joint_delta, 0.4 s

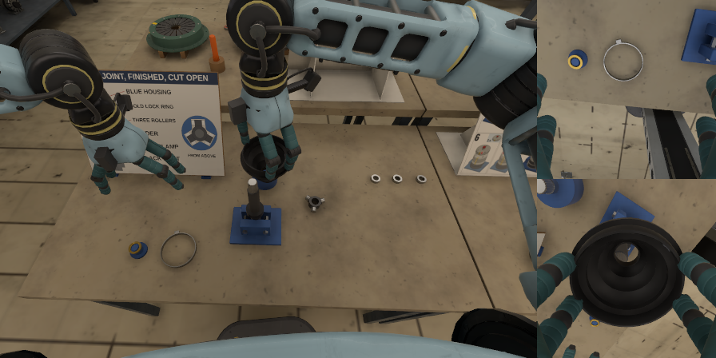R joints 99 22 -85 102 -80 97 55, 411 -22 323, -1 -1 -100, -90 -43 1, 73, tips 20 -44 131, 19 45 131, -19 45 132, -19 -44 131. L joints 127 55 -125 122 -74 77 -32, 403 211 273, 0 0 -100, 0 -100 0, 112, tips 19 66 131, 19 -66 131, -19 -66 131, -19 66 131. Torso joints 753. Base. Head -4 56. Camera 125 -4 661, 55 -4 -83, -8 -100 0

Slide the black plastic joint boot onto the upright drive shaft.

R509461503467503498506485t499529495i500455489m500455489r500543490 L500501500500500500499500 B500500500
